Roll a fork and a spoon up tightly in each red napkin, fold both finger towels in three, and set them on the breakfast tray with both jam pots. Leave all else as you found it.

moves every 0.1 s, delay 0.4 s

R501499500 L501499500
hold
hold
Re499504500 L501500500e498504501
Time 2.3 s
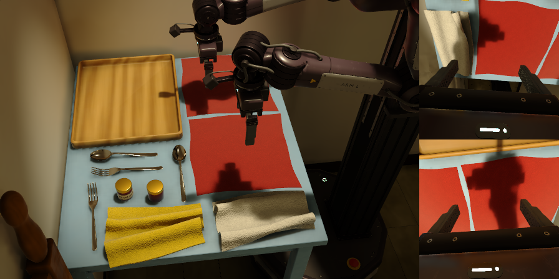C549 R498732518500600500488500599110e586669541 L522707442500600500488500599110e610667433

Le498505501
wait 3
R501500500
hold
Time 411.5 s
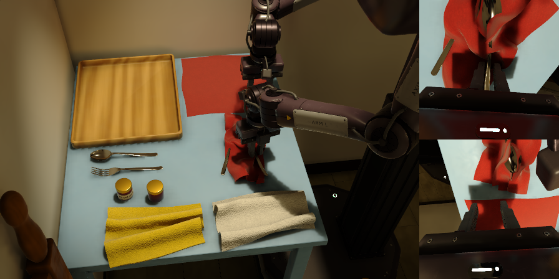C549 R536737498500600500401500489040e602664544 L533757461500600500594500533015e591668402

L501499500
hold
hold
L500499499500500500497
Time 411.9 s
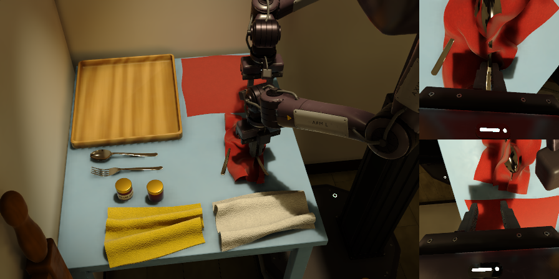C549 R536737498500600500401500489040e602664544 L533757460500600500594500533008e591668402

hold
hold
L501499500500500500506
hold
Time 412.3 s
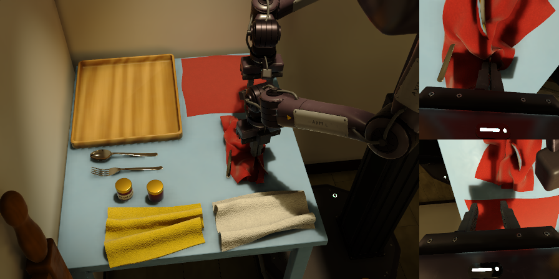C549 R536737498500600500401500488040e602664544 L533757461500600500594500533002e591668402

L501500500
hold
hold
hold
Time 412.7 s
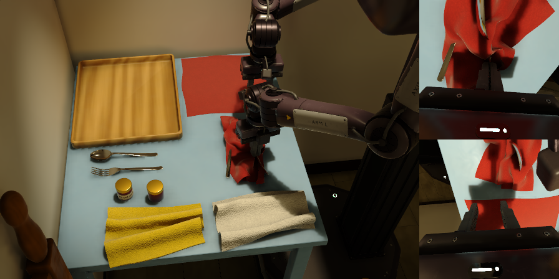C549 R536737498500600500401500489040e602664544 L533757460500600499594500533001e591668402

hold
L501499499501500501506
hold
L501500499500500500500
L501500500
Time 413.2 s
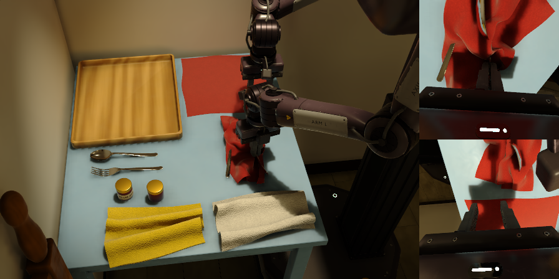C549 R536737498500600500401500489040e602664544 L533757461500600499594500533002e590668402

hold
hold
hold
hold
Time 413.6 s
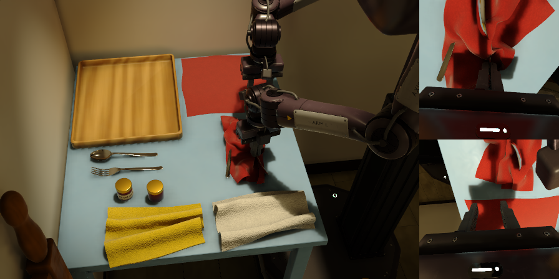C549 R536737498500600500401500489040e602664544 L533757460500600500594500533002e591668402

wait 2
L501496500
L501492500
L501488499
L501485499
L501484499
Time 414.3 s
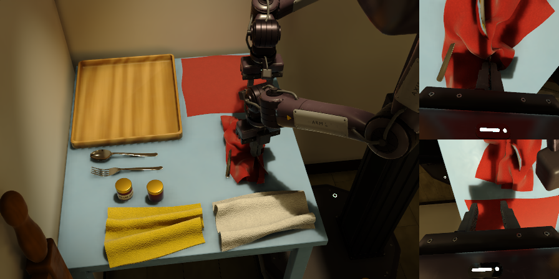C549 R536737498500600500401500489040e602664544 L533757461500600500594500533002e591668402

L501484500
L501484500
L501484500
L501487500
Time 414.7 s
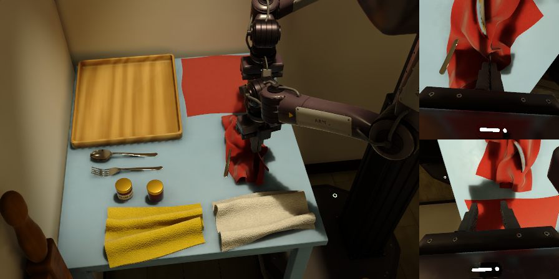C549 R536737498500600500401500489040e602664544 L533752460500600500594500533002e593669402

L501491500
L501495499
hold
hold
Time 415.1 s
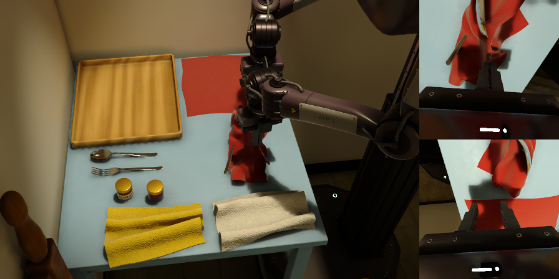C549 R536737498500600500401500489040e602664544 L533745460500600500594500533002e596669402

hold
hold
hold
hold
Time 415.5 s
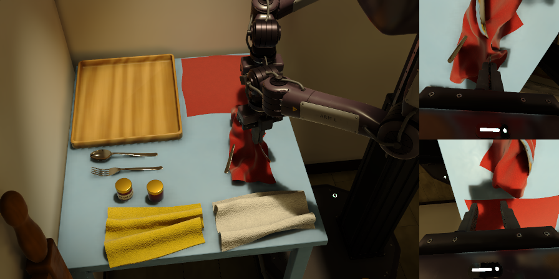C549 R536737498500600500401500489040e602664544 L533743460500600500594500533002e597669403

hold
hold
hold
hold
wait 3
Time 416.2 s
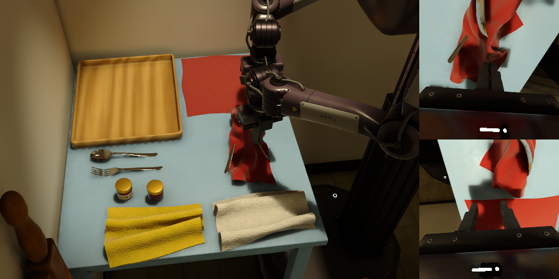C549 R536737498500600500401500489040e602664544 L533744460500600500594500533002e597669403

hold
hold
hold
hold
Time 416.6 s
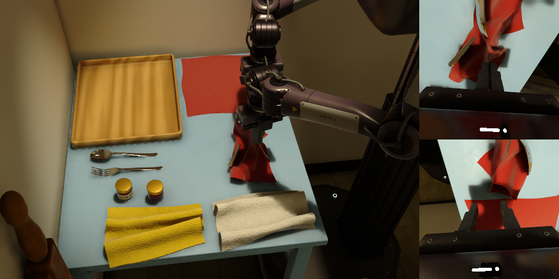C549 R536737498500600500401500489040e602664544 L533744460500600500594500533002e597669403

hold
hold
hold
hold
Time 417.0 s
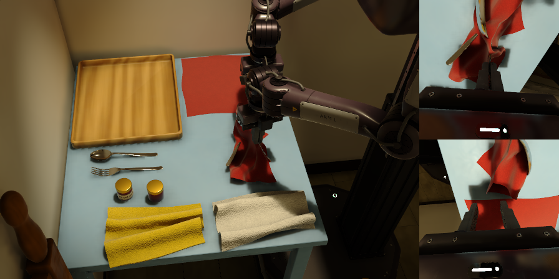C549 R536737498500600500401500489040e602664544 L533744460500600500594500533002e597669403

hold
hold
hold
hold
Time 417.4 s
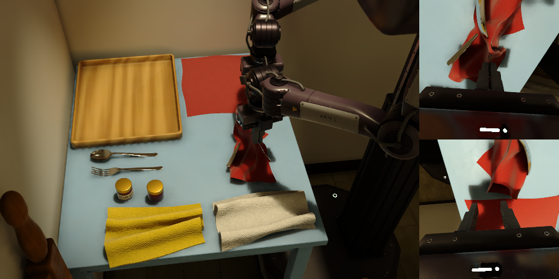C549 R536737498500600500401500489040e602664544 L533744460500600500594500533002e597669403

hold
hold
hold
hold
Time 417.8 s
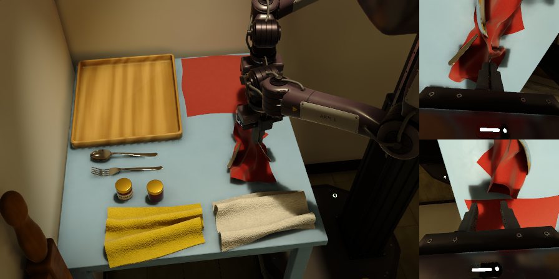C549 R536737498500600500401500489040e602664544 L533744460500600500594500533002e597669403

hold
hold
hold
hold
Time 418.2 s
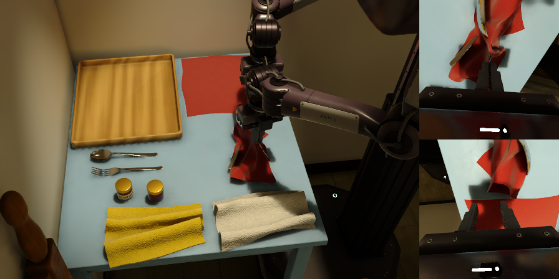C549 R536737498500600500401500489040e602664544 L533744460500600500594500533002e597669403

hold
hold
hold
hold
hold
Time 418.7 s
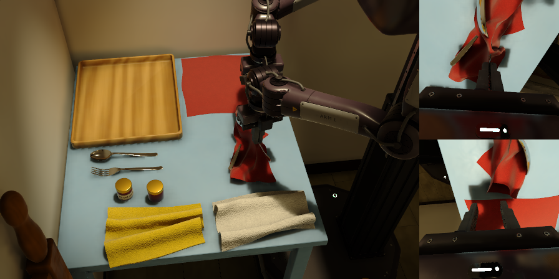C549 R536737498500600500401500489040e602664544 L533744460500600500594500533002e597669403

hold
hold
hold
hold
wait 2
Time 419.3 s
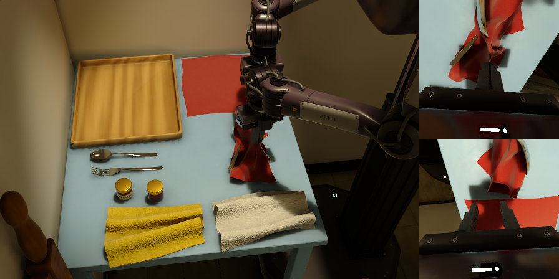C549 R536737498500600500401500489040e602664544 L533744460500600500594500533002e597669403

hold
hold
hold
hold
hold
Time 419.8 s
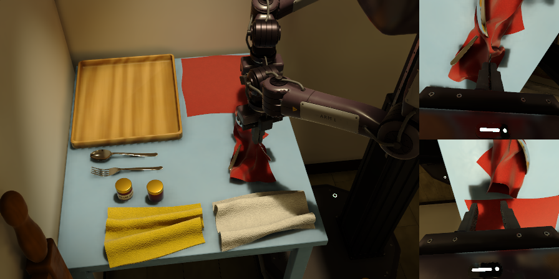C549 R536737498500600500401500489040e602664544 L533744460500600500594500533002e597669403

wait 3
R500500500499500500500
R497501500496500500500
R494502501493500500500e501502495
R489504502489500499500e499503492
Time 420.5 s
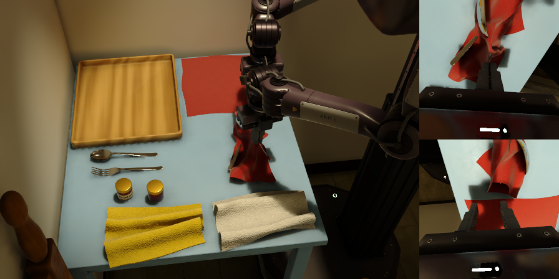C549 R536737498500600500401500489040e602664544 L533744460500600500594500533002e597669403

R486506503485500498503
R484505504483500498500
R484505503482500498505
R484505503483500498500e479500507
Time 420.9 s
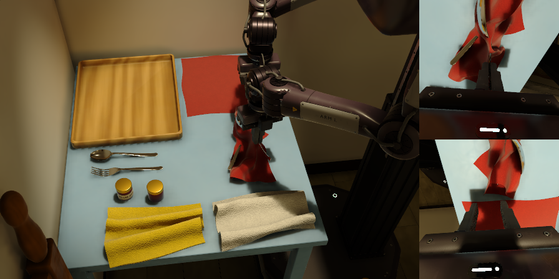C549 R534738499501600492401500489040e602665544 L533744460500600500594500533002e597669403

R485504503484500498500e477498513
R488502503487500499500e480497512
R491501502490500499500e485498509
R496501501e491499505 L501499499
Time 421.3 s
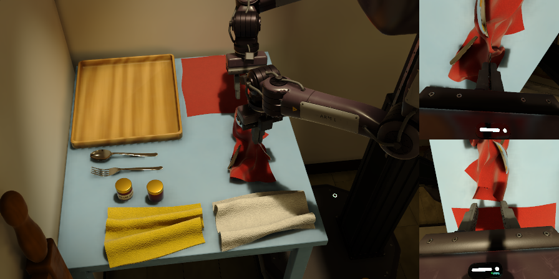C549 R527740500504594467401500488044e597666542 L533744460500600500594500533002e597669403

hold
hold
hold
hold
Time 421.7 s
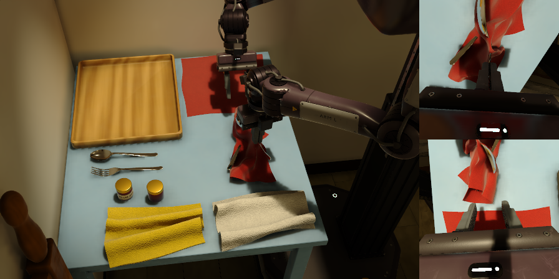C549 R521742502506587450401500488045e589665547 L533744461500600500594500533002e597669403

hold
hold
hold
hold
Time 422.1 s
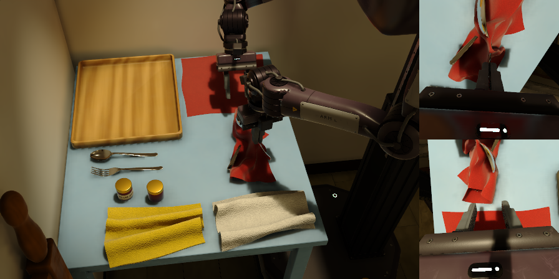C549 R521742502506587451401500488045e588665547 L533743460500600500594500533002e597669403

hold
hold
hold
hold
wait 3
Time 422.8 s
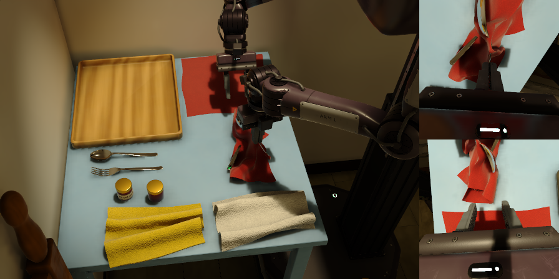C549 R521742502506587451401500488045e588665547 L533743460500600500594500533002e597669403

R501497495499498501497
R502494490499496503500e498498504
R503492484500494504500e498496509
R503491481500493505500e496496510
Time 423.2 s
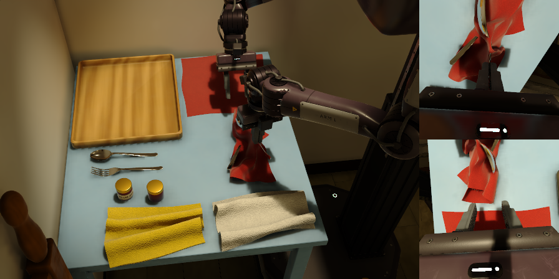C549 R521742502506587451401500488045e588665547 L533743460500600500594500533002e597669403

R503490479499492505500e494496509
R504490480499492504496e493496508
R503492484500493504500e494498504
R502493488500495503496
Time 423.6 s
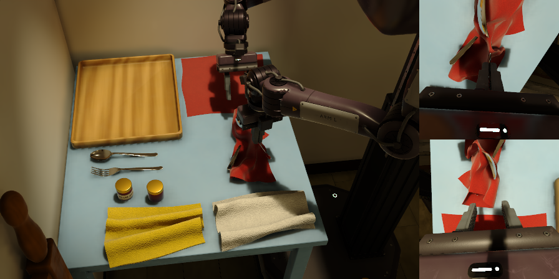C549 R522740498506587450402497483045e588664549 L533743460500600500594500533002e597669403

R502496493
R501498497499499501500
hold
R501500500500500500500
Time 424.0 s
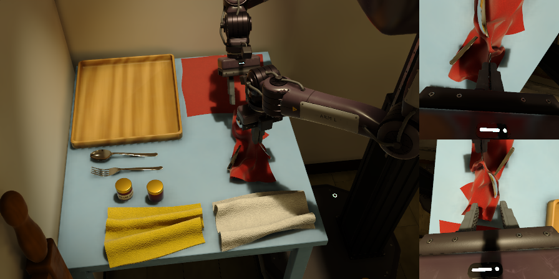C549 R523736490506587451405490472038e586662552 L533744460500600500594500533002e597669403

hold
hold
hold
hold
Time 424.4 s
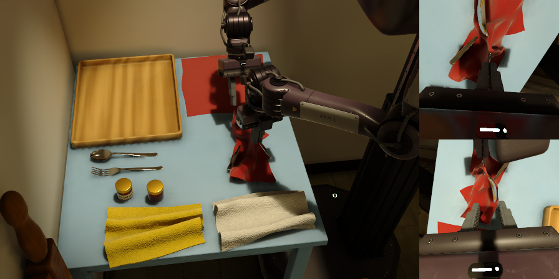C549 R523735488506586450406488469034e586663552 L533743460500600500594500533002e597669403

hold
hold
hold
R501501498500499501497
R500504496500498501500
